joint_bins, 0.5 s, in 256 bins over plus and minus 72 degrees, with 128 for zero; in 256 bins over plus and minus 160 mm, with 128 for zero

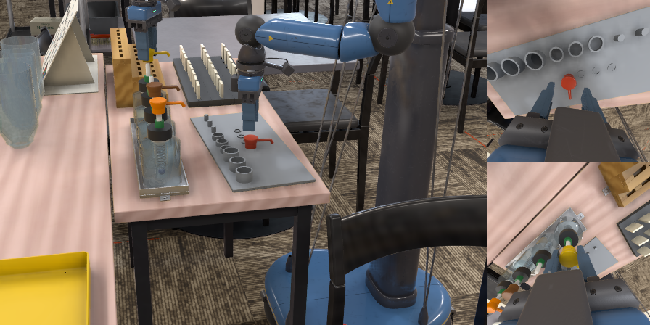R joints -13 24 84 0 -108 43, 562 -105 214, 0 0 -100, -49 -87 0, 33. L joints -32 -9 101 0 -92 12, 331 57 77, 0 0 -100, -35 -94 0, 54. Torso joints 828. Base. Camera 664 1560 697, -19 -88 -43, -98 20 1

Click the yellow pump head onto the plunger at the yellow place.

128 128 126 128 130 129 65 128 128 126 128 130 128 147 128 128 128 128
